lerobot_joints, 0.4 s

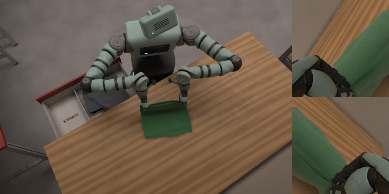R joints 96 61 -65 130 98 -112 126, 488 -106 267, -4 0 -100, 100 0 -4, 2, tips 12 28 105, 18 43 106, 3 42 105. L joints 96 62 -65 131 97 -111 125, 487 110 266, -4 0 -100, -100 0 4, 0, tips 15 -27 105, 18 -42 105, 3 -38 104. Torso joints 130. Base. Camera 920 -131 1424, -40 3 -92, 14 99 -3
{"right_j1.pos": 95.7, "right_j2.pos": 61.1, "right_j3.pos": -65.0, "right_j4.pos": 130.1, "right_j5.pos": 97.8, "right_j6.pos": -111.9, "right_j7.pos": 125.8, "right_grip.pos": 2, "right_thumb_x.pos": 11.6, "right_thumb_y.pos": 28.3, "right_thumb_z.pos": 104.7, "right_index_x.pos": 17.8, "right_index_y.pos": 42.9, "right_index_z.pos": 105.7, "right_middle_x.pos": 2.8, "right_middle_y.pos": 42.2, "right_middle_z.pos": 105.2, "left_j1.pos": 95.7, "left_j2.pos": 62.0, "left_j3.pos": -65.3, "left_j4.pos": 130.7, "left_j5.pos": 97.5, "left_j6.pos": -111.2, "left_j7.pos": 125.5, "left_grip.pos": 0, "left_thumb_x.pos": 15.2, "left_thumb_y.pos": -27.4, "left_thumb_z.pos": 105.0, "left_index_x.pos": 17.7, "left_index_y.pos": -41.7, "left_index_z.pos": 105.3, "left_middle_x.pos": 3.3, "left_middle_y.pos": -38.4, "left_middle_z.pos": 104.3, "t1.pos": 130.1, "forward.pos": 0.0, "left.pos": 0.0, "turn_left.pos": 0.0}

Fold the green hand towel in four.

{"right_j1.pos": 93.9, "right_j2.pos": 60.8, "right_j3.pos": -67.5, "right_j4.pos": 133.9, "right_j5.pos": 97.7, "right_j6.pos": -111.8, "right_j7.pos": 129.8, "right_grip.pos": 0, "right_thumb_x.pos": 18.0, "right_thumb_y.pos": 65.6, "right_thumb_z.pos": 84.0, "right_index_x.pos": 14.8, "right_index_y.pos": 16.9, "right_index_z.pos": 90.7, "right_middle_x.pos": 4.3, "right_middle_y.pos": 29.9, "right_middle_z.pos": 97.6, "left_j1.pos": 93.7, "left_j2.pos": 62.0, "left_j3.pos": -67.6, "left_j4.pos": 134.5, "left_j5.pos": 97.3, "left_j6.pos": -110.9, "left_j7.pos": 129.3, "left_grip.pos": 0, "left_thumb_x.pos": 17.8, "left_thumb_y.pos": -66.3, "left_thumb_z.pos": 83.4, "left_index_x.pos": 14.8, "left_index_y.pos": -17.1, "left_index_z.pos": 90.1, "left_middle_x.pos": 4.3, "left_middle_y.pos": -28.1, "left_middle_z.pos": 98.1, "t1.pos": 130.1, "forward.pos": 0.0, "left.pos": 0.0, "turn_left.pos": 0.0}
